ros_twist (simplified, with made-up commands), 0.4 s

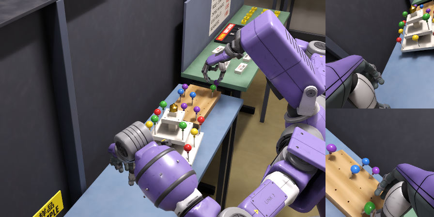R 514 -402 121, 0 0 -100, 98 18 0, 28, tips 15 25 124, 23 68 125, 6 69 125, -10 40 66. L 489 360 216, 0 0 -100, -77 64 0, 42, tips 15 -18 124, 24 -75 126, 6 -75 126, -10 -41 66. Camera 50 1063 980, 36 -75 -55, -90 -44 2

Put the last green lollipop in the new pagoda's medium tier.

right_twist: {linear: {x: -0.002, y: 0.000, z: -0.015}, angular: {x: 0.00, y: 0.00, z: 0.00}}
right_gripper: {position: 0.028}
right_thumb: {thumb_x: 0.000, thumb_y: 0.000, thumb_z: 0.000}
right_index: {index_x: 0.000, index_y: 0.000, index_z: 0.000}
right_middle: {middle_x: 0.000, middle_y: 0.000, middle_z: 0.000}
right_ring: {ring_x: 0.000, ring_y: 0.000, ring_z: 0.000}
left_twist: {linear: {x: 0.000, y: 0.000, z: 0.000}, angular: {x: 0.00, y: 0.00, z: 0.00}}
left_gripper: {position: 0.042}
left_thumb: {thumb_x: 0.000, thumb_y: 0.000, thumb_z: 0.000}
left_index: {index_x: 0.000, index_y: 0.000, index_z: 0.000}
left_middle: {middle_x: 0.000, middle_y: 0.000, middle_z: 0.000}
left_ring: {ring_x: 0.000, ring_y: 0.000, ring_z: 0.000}
